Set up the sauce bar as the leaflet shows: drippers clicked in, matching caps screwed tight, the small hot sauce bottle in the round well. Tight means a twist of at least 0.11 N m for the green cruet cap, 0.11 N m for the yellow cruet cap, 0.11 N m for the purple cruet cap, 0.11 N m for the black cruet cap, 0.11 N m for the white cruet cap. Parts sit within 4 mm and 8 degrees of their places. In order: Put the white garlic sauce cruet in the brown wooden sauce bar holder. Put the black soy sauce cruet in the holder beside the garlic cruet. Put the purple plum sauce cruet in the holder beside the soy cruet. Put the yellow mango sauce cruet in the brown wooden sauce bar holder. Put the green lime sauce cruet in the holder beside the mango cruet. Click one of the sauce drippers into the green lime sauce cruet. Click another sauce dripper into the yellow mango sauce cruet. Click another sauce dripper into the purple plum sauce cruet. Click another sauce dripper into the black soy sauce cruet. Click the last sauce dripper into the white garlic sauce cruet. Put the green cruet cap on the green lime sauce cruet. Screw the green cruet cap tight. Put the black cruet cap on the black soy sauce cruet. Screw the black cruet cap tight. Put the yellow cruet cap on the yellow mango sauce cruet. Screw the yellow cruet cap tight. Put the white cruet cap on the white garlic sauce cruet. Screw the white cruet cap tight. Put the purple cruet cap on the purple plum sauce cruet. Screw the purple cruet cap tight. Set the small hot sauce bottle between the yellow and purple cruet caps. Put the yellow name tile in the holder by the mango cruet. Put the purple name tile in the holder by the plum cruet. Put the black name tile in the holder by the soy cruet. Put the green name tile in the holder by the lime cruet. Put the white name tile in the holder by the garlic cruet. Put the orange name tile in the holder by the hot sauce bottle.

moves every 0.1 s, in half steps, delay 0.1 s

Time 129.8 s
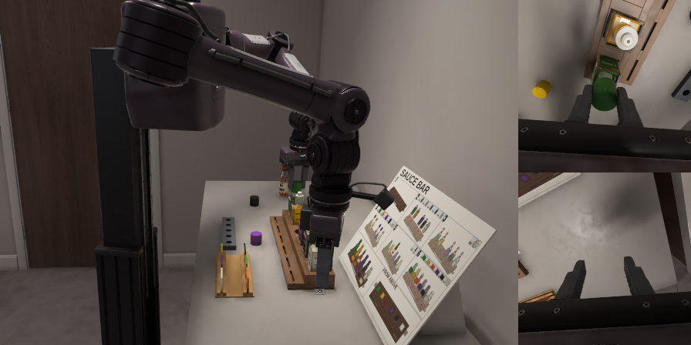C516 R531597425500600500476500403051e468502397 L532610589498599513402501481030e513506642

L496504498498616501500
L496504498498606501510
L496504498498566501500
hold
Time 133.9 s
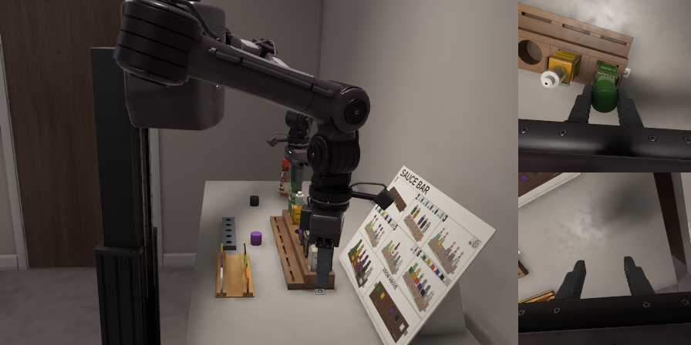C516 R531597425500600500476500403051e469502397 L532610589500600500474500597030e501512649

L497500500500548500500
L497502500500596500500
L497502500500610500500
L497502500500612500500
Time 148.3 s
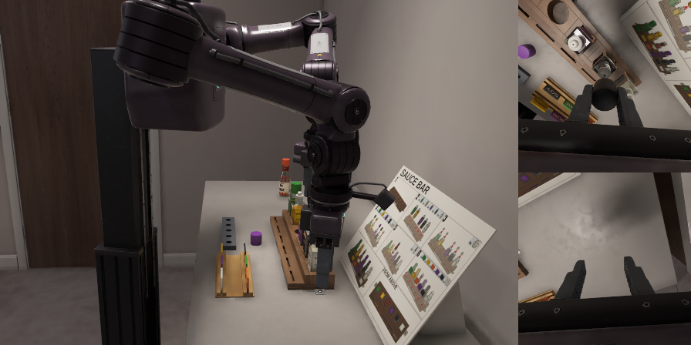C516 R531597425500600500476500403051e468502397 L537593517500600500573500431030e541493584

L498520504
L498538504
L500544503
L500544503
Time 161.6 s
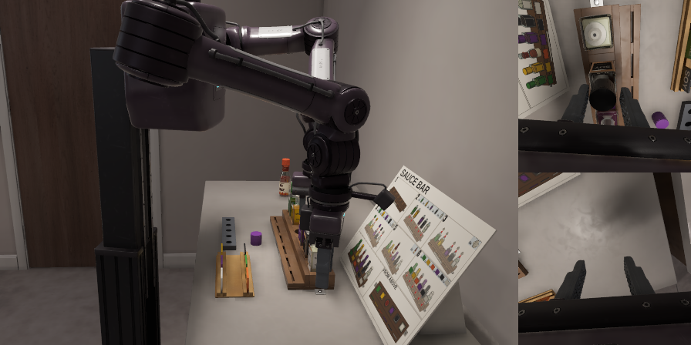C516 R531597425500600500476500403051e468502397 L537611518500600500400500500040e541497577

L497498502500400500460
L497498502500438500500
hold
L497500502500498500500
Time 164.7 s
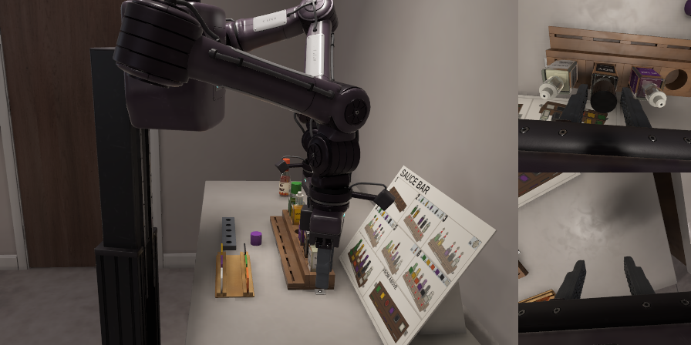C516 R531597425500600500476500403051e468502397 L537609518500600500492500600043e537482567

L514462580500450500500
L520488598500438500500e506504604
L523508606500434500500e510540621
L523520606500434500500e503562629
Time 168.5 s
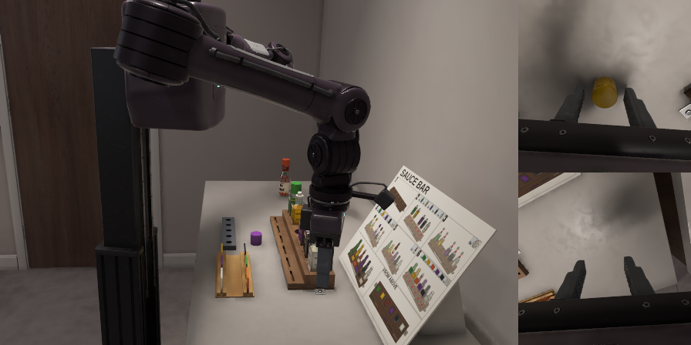C516 R531597425500600500476500403051e468502397 L561638620500600500429500429051e511515642

L497502500
hold
L497498500500500500460
L498498501500500500460
L498498501500500500460
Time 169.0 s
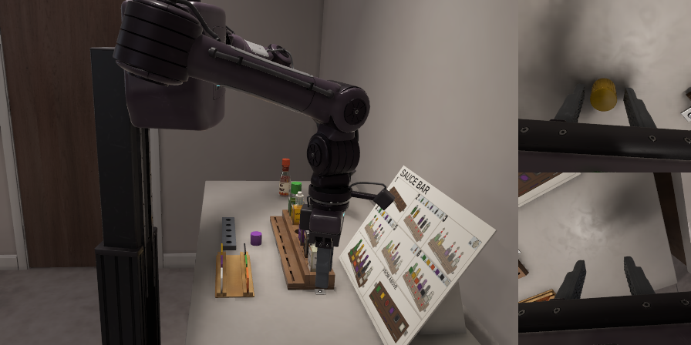C516 R531597425500600500476500403051e468502397 L560639620500600500429500429051e512516642

hold
L497498500500500500462
hold
hold
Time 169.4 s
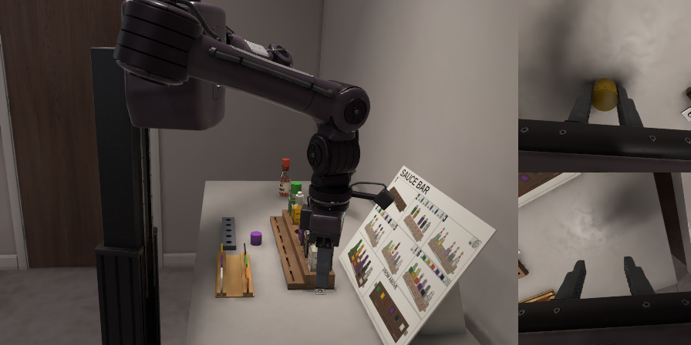C516 R531597425500600500476500403051e468502397 L560639620500600500429500429030e512516642

hold
L498500501
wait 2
L500472493500492500500
L501446479500480500500
L505434454499458498500
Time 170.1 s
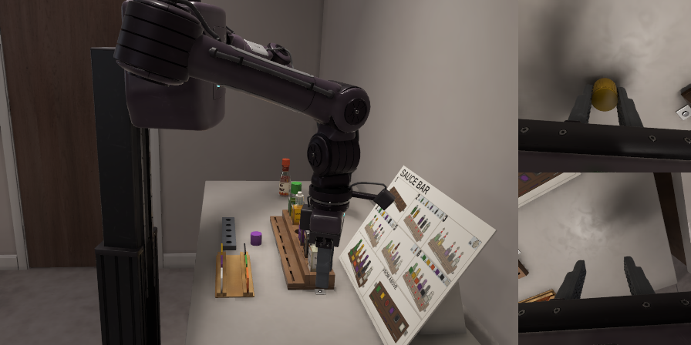C516 R531597425500600500476500403051e468502397 L561633618500600500435500424030e510514643

L503438432500436500500
L501440419501420502500
L496442415500412500500
L485442418500408500500e519496485
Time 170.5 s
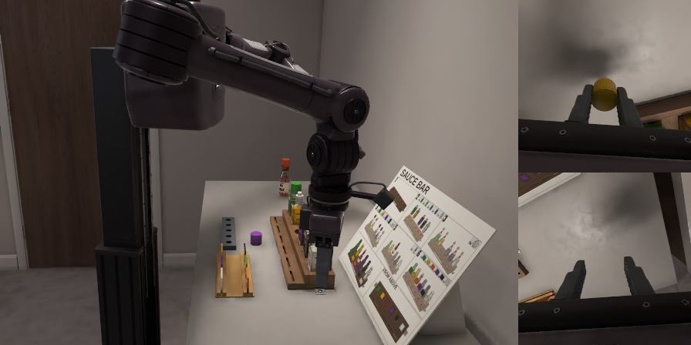C516 R531597425500600500476500403051e468502397 L562621603500600500478500402030e511513643

L473442422498404501500e519494485
L461442426498402501500e516494488
L451444432498402501500e511496491
L443442438500404500500e510496493
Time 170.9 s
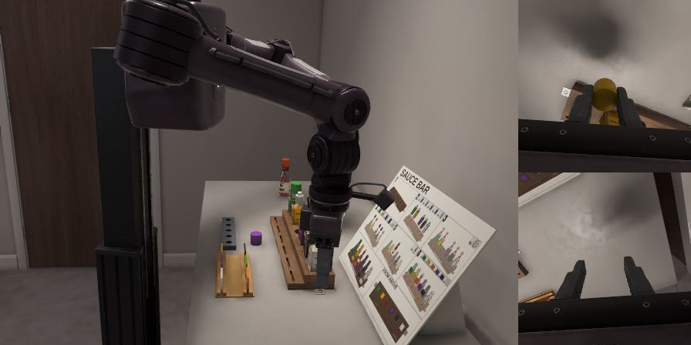C516 R531597425500600500476500403051e468502397 L555608586500600500549500413030e513512641

L436442446500406500500e510490493
L433444455498412501500e511474491
L432448464498420501500e516454491
Re508496504 L439460473500438503500e514450489
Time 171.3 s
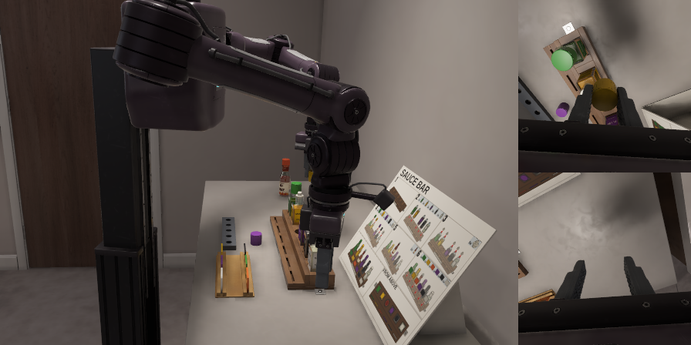C516 R531597425500600500476500403051e468502397 L542596575501600500593499464030e514508641

L454476482500454503500e511460489
L471496492498472501500e507482490
L485510497500486500500
hold
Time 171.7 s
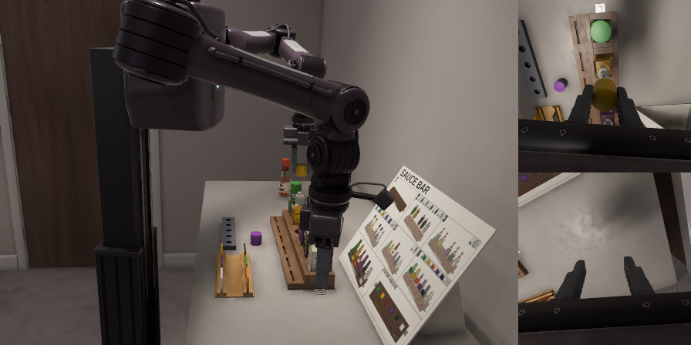C516 R531597425500600500476500403051e468502397 L533592571500600500600500493030e516500639

L498504501
hold
hold
L497518502
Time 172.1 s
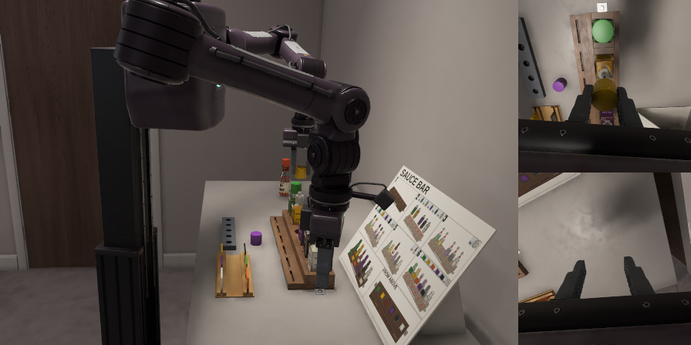C516 R531597425500600500476500403051e469501397 L533593571500600500600500494030e517501639

L497536502
L500544503
L498542501
L498536501
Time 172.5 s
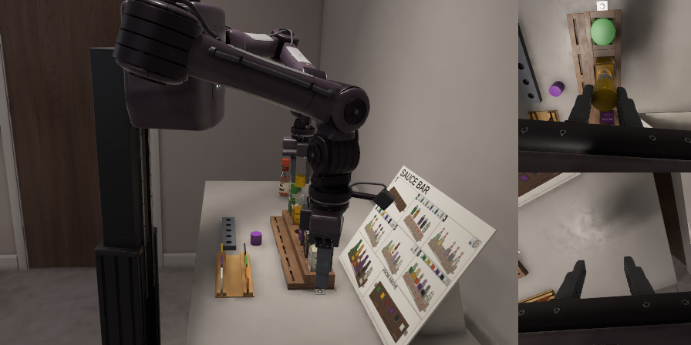C516 R531597425500600500476500403051e468501397 L533601571500600500600500494030e518504638

L498530501500494500500
L497520502500468500500
L497510502499440498500
L498506501499426498500e500506500
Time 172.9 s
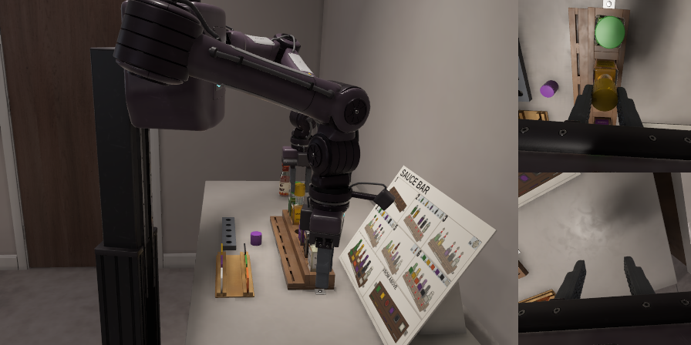C516 R531597425500600500476500403051e468501397 L533607571500600500599500511030e519507637

L498506501498424501500
L498504501500426500500
L497504500500424500500
L497506500500424500500
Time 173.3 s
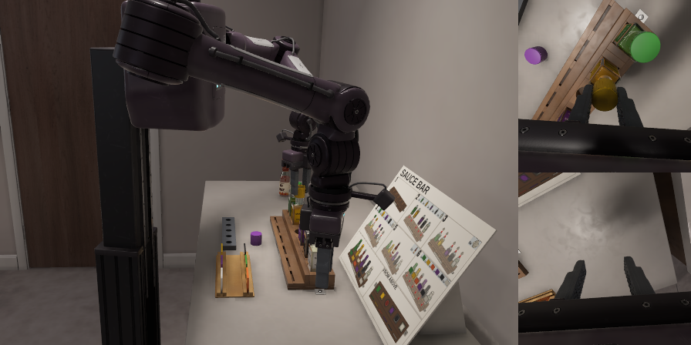C516 R531597425500600500476500403051e468501397 L533608571500600500572500569030e518510637

L498506501500424500500e502508499
L497506502500426500500
L497506500497430500500
L496504501498456501500
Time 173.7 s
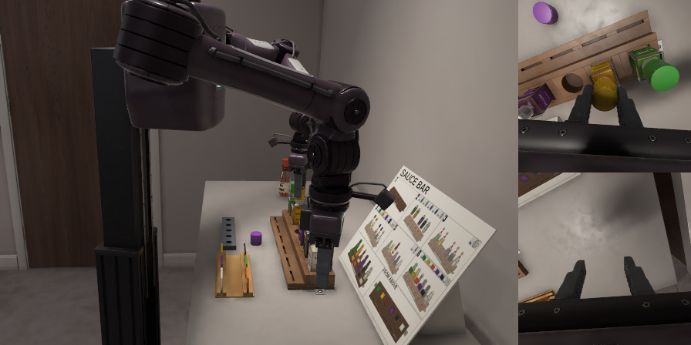C516 R531597425500600500476500403051e468502397 L533610571500600500530499595030e518512637

hold
L494504499
hold
L494504499498502501500
L494504499500542500500e506494495
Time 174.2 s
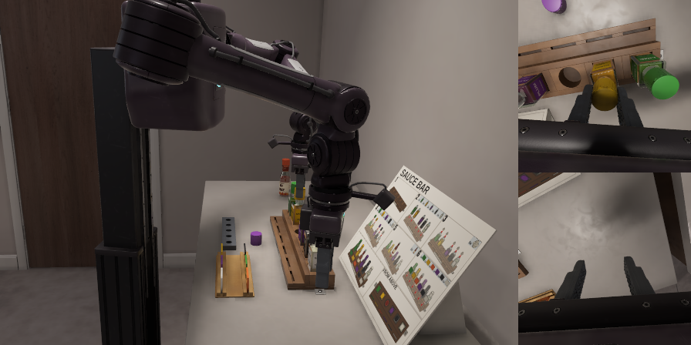C516 R531597425500600500476500403051e468502397 L533610571500600500520500598030e518512637

L494504499500588500500
L496504501498612501500
L496504501498616501500e507486492
L496504501500616500500
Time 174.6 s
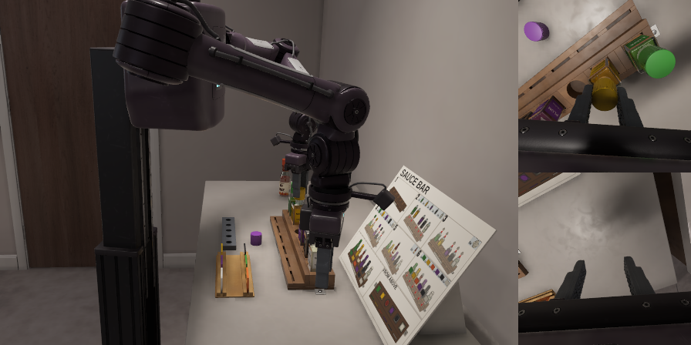C516 R531597425500600500476500403051e469501397 L533610571501600500567500574030e518511637

L496504501500616500500
L497504502500616500500
L497504502500614500500e508488494
L497504502500614500500
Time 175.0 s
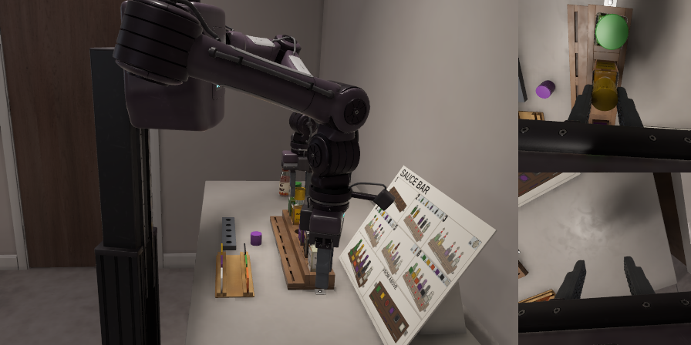C516 R531597425500600500476500403051e468502397 L533610571500600500599500486030e520507636

L497504502500616500500
L497504502500616500500e508488494
L497504502500616500500
L498504501500616500500e510486490
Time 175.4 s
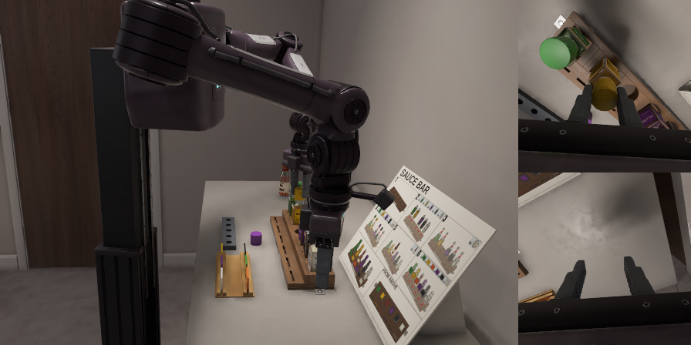C516 R531597425500600500476500403051e469501397 L533610571500600500562500422030e521505635

L498504501498614501500
L497504500498614501500e502502499
L497504500499616498500
L497504500497616500500
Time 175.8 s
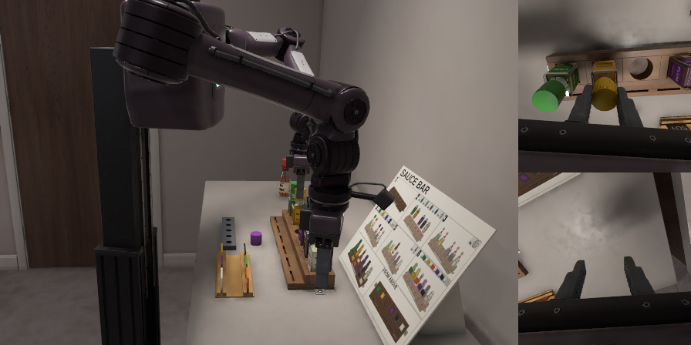C516 R531597425500600500476500403051e469501397 L533610571500600501481500402030e522503634

Re504498499 L497504500498616501500e502506499
L497504500500616500500
L496504498498614501500
L496504498498616501500e502504499
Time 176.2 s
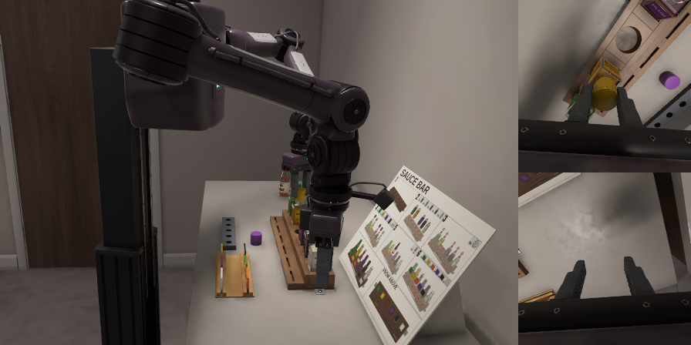C516 R531597425500600500476500403051e468502397 L533610571500600500413501451030e522503634

L496504498498616501500
L494504499498616501500
L494504499500616500500
L494504499500616500500
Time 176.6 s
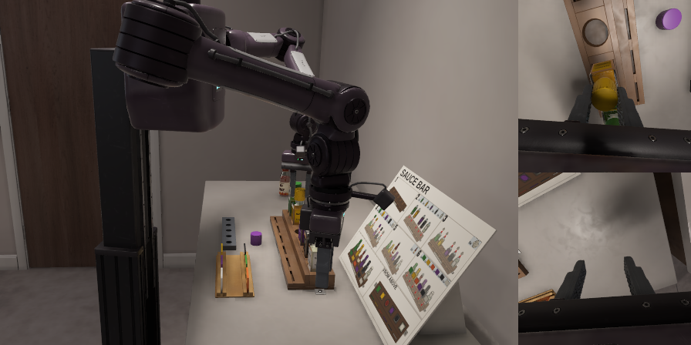C516 R531597425500600500476500403051e468502397 L533610571500600500406500534030e522503634

L494504499498606501510
L494504499498566501500
L494504499500526500500
hold
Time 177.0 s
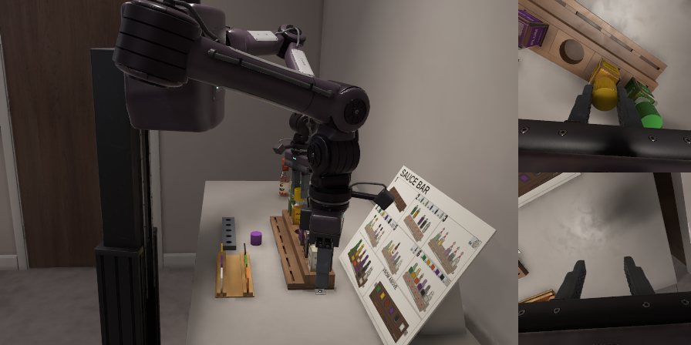C516 R531597425500600500476500403051e468502397 L533610571501600500450500587030e523501633

hold
hold
L498500501498494501500
L500498503498452501500
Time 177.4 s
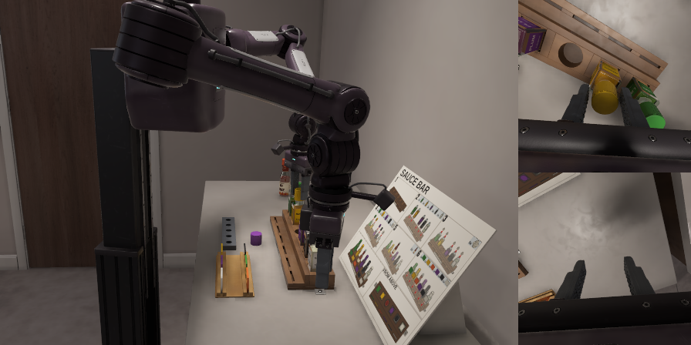C516 R531597425500600500476500403051e468502397 L533611571501600500453500588040e523501632

L500498503500410500500
L497500502500392500500e498514504
L498500501500388500500
L498500501500388500500
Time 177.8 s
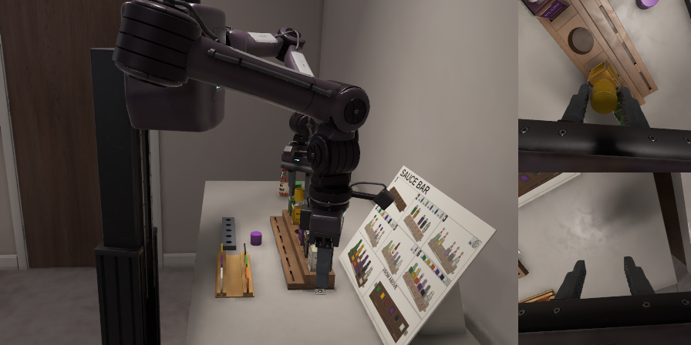C516 R531597425500600500476500403051e468501397 L533611571500600500408500539040e522504634

L497500502500386500500e497512502
L498498501499386498500
L498498501500388500500
L497498502500388500500
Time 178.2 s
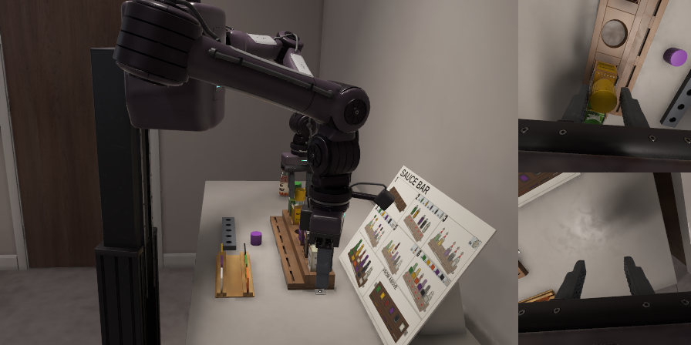C516 R531597425500600500476500403051e468502397 L533611571500600500411500455040e520507635

L498498501500388500500e498508504
L498500501500388500500
L498500501500386500500
L496498501500386500500
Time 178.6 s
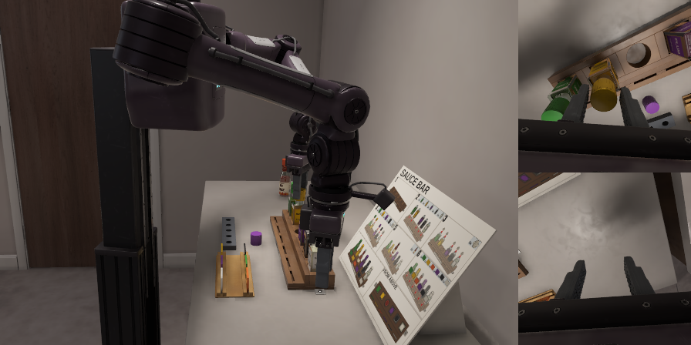C516 R531597425500600500476500403051e468502397 L533611571500600500476500403040e519510636

L497498502500388500500e498506501
L498500501500388500500
L498500501500388500500
L498498501500388500500
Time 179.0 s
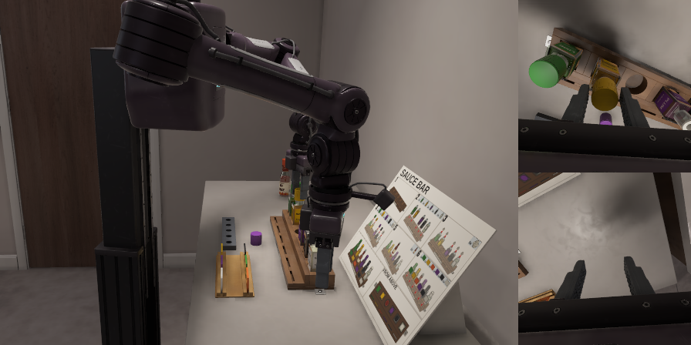C516 R531597425500600500476500403051e468502397 L533611571500600500559500419040e518512637

L498498501500388500500e498508501
L498500501500388500500
L498500501500386500500
L497498502500388500500e499508498
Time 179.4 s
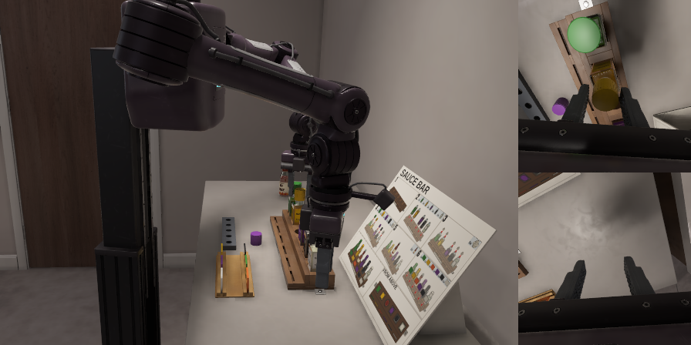C516 R531597425500600500476500403051e468502397 L533611571500600500600500492040e517514638

L497498502500388500500
L498498501500386500500
L498500501500388500500e500508497
L498500501500388500500
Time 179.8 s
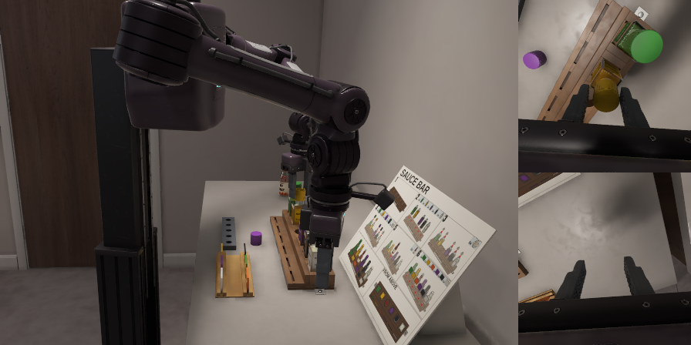C516 R531597425500600500476500403051e468502397 L533610571500600500571500571040e516516638

L498498501500394500460
L497498502500434500500
hold
hold
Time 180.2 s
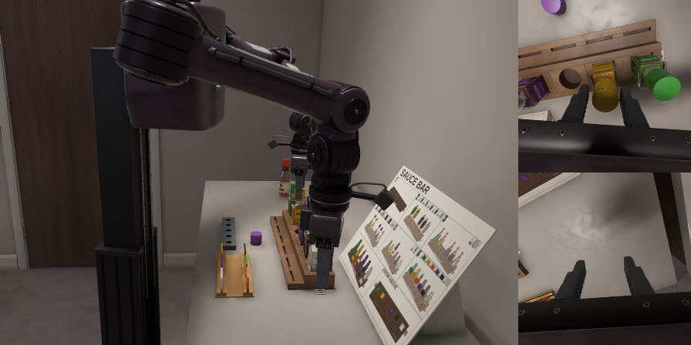C516 R531597425500600500476500403051e468502397 L533610571500600500518500598040e516517638

L497500500
hold
hold
hold
L498502501500548500500e504494499
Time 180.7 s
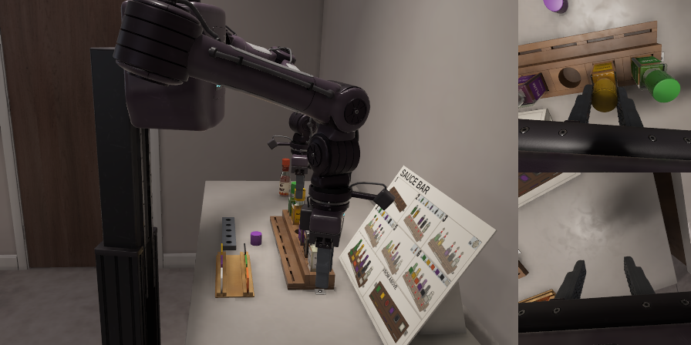C516 R531597425500600500476500403051e468502397 L533610571500600500517500598030e516517638

L498502501500596500500
L497502500500612500500
L497502500500614500500e506492498
L497502500498614501500
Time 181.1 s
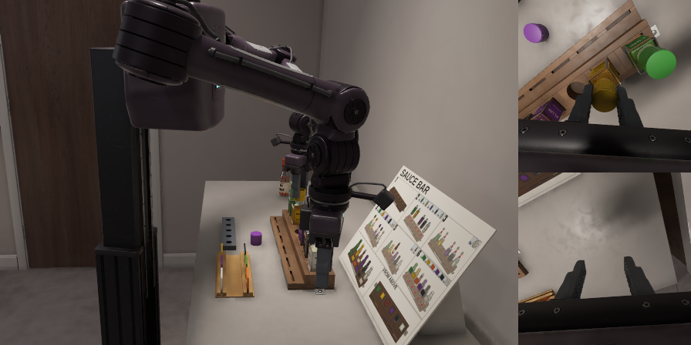C516 R531597425500600500476500403051e468502397 L533610571500600501575500566030e517516638

L497502500498614501500e506488495
L497502500500614500500
L496502498500614500500
L496502498500614500500
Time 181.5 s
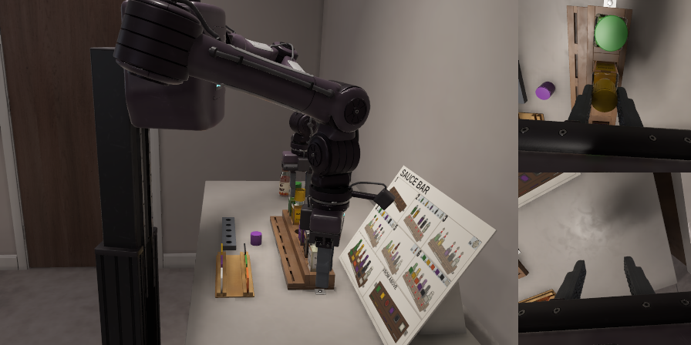C516 R531597425500600500476500403051e469501397 L533610571500600501600500496030e517514637

L496502498498614501500e506490498
L496502501498614501500
L494502499498612501500e505490496
L494502499498612501500
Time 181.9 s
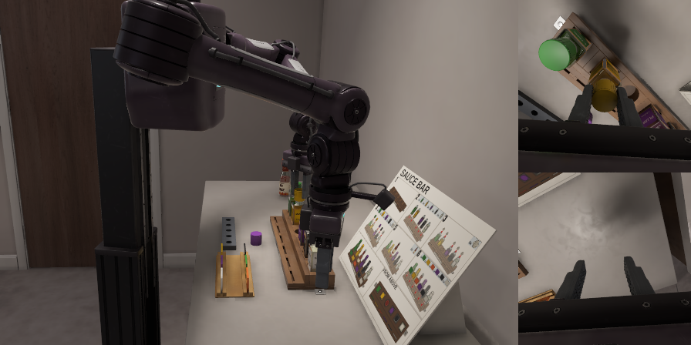C516 R531597425500600500476500403051e468502397 L533610571500600501562500421030e518512637

L496502501498614501500e505488496
L497502500498614501500
L497502500500614500500
L496502501500614500500e508486494
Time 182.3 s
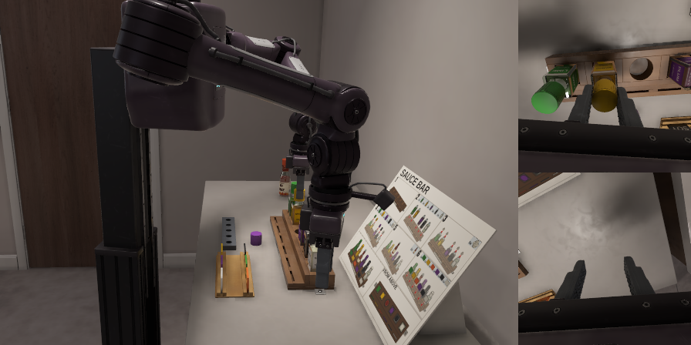C516 R531597425500600500476500403051e468502397 L533611571500600500470500405030e520509636

L496502501498612501500
L496502501500612503500
L496502501500614500500
L496502501500614500500e510486493
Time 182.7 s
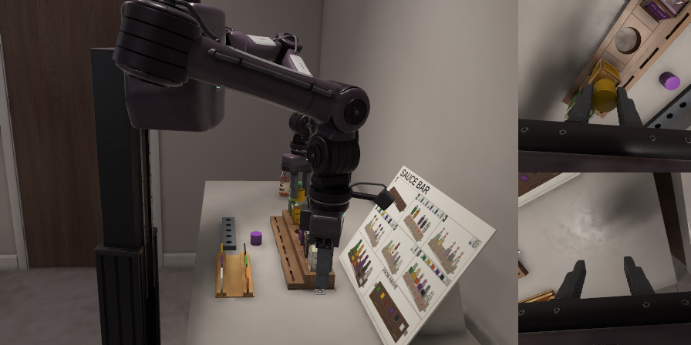C516 R531597425500600500476500403051e468502397 L533611571500600500413501451030e521507635

L497502502500612503500
L497502502500612503500
L497502502500612500500e510486490
L497502502500614500500
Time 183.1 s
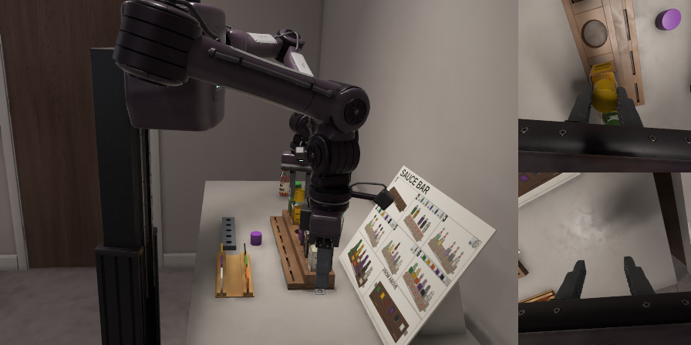C516 R531597425500600500476500403051e468502397 L533611571500600500406500535030e522504634

L498502501500606500510
L498502501500564500500
L498502501500522500500
hold
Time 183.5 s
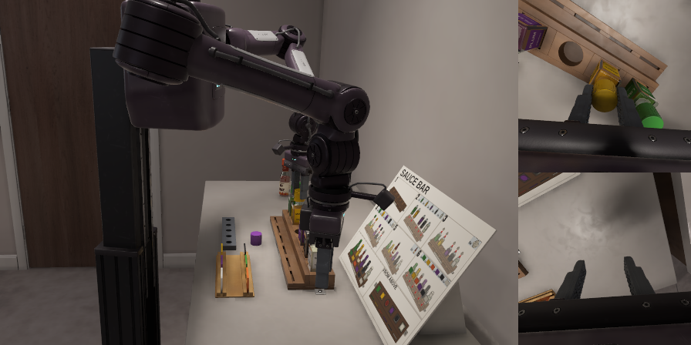C516 R531597425500600500476500403051e469501397 L533611571500600500452500588030e523501633

hold
hold
L498498501500492500500
L498498501500454500500
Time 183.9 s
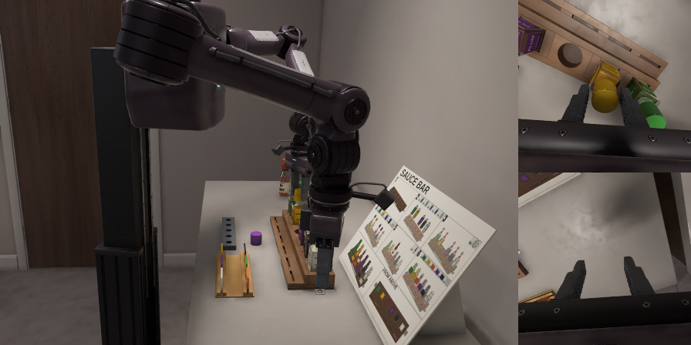C516 R531597425500600500476500403051e468502397 L533611571500600500453500588040e523501632

L498498501500412500500e497510502
L497500502500394500500
L498500501499392498500
L498498501499392498500e496510505
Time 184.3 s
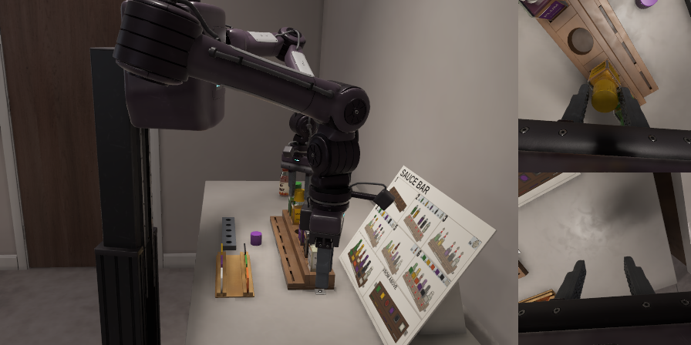C516 R531597425500600500476500403051e468502397 L533611571500600500413500550040e522503633

L497498502500392500500
L498498501500392500500
L498500501500392500500
L500500503500392500500e498510504
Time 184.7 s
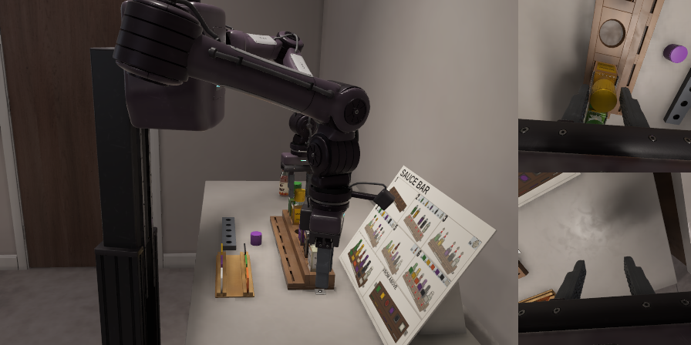C516 R531597425500600500476500403051e468502397 L533611571500600500405500470040e521506635

L498500501500400500460
L497498502500438500500
hold
L498500501499498498500
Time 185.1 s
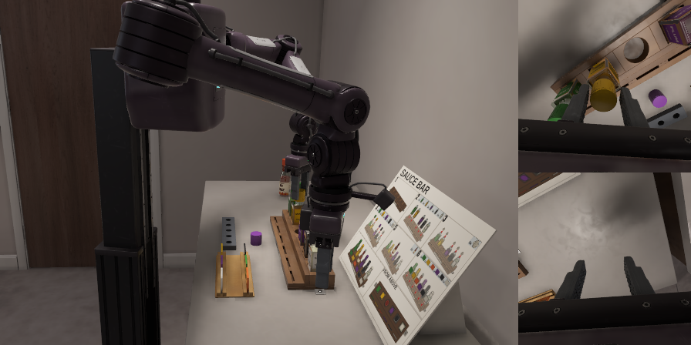C516 R531597425500600500476500403051e468502397 L533611571500600500446500416040e520508636

L497500500
L497500500500500500500
hold
hold
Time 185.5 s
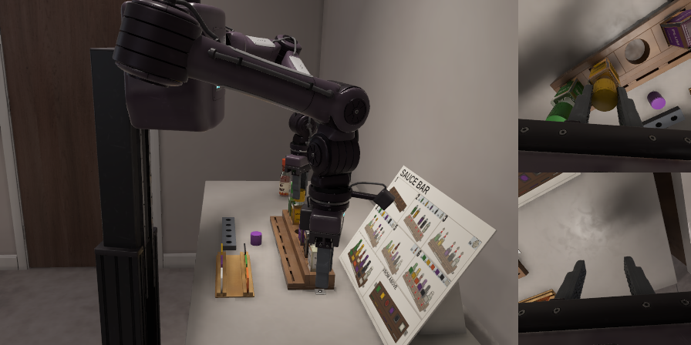C516 R531597425500600500476500403051e468502397 L533611571500600500446500416030e520508636

L497502500500546500500
L498502501500592500500
L498502501500608500500e508486494
L498502501500608500500
